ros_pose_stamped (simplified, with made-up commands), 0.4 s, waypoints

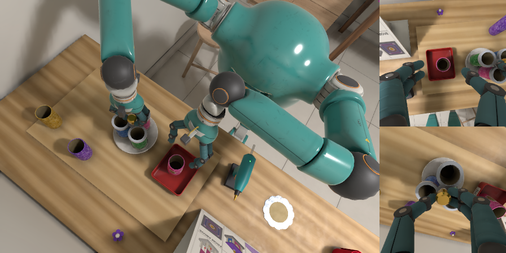R 501 -222 146, 1 1 -100, -42 91 0, 21, tips 0 -20 145, 12 17 146, -12 18 146. L 498 -28 203, 41 -5 -91, -13 -99 0, 72, tips 0 46 145, 12 -44 146, -12 -44 146. Base. Camera 671 33 812, -36 -14 -92, -60 79 12
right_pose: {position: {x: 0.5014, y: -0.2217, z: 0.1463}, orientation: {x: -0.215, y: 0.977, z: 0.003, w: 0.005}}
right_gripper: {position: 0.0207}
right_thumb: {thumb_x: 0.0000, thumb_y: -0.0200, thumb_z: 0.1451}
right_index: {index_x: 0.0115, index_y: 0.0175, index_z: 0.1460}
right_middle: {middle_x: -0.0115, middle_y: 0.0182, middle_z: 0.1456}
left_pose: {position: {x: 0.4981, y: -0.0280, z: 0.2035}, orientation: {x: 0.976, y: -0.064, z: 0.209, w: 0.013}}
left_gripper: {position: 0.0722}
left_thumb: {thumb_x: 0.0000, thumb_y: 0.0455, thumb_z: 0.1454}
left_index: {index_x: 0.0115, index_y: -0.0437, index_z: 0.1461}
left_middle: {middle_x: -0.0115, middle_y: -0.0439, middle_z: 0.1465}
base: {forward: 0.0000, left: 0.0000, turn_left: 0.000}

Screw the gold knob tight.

right_pose: {position: {x: 0.5021, y: -0.2212, z: 0.1464}, orientation: {x: -0.210, y: 0.978, z: 0.003, w: 0.005}}
right_gripper: {position: 0.0066}
right_thumb: {thumb_x: 0.0000, thumb_y: -0.0079, thumb_z: 0.1409}
right_index: {index_x: 0.0115, index_y: 0.0097, index_z: 0.1436}
right_middle: {middle_x: -0.0115, middle_y: 0.0104, middle_z: 0.1429}
left_pose: {position: {x: 0.4978, y: -0.0285, z: 0.2039}, orientation: {x: 0.976, y: -0.064, z: 0.209, w: 0.014}}
left_gripper: {position: 0.0727}
left_thumb: {thumb_x: 0.0000, thumb_y: 0.0458, thumb_z: 0.1454}
left_index: {index_x: 0.0115, index_y: -0.0440, index_z: 0.1461}
left_middle: {middle_x: -0.0115, middle_y: -0.0442, middle_z: 0.1465}
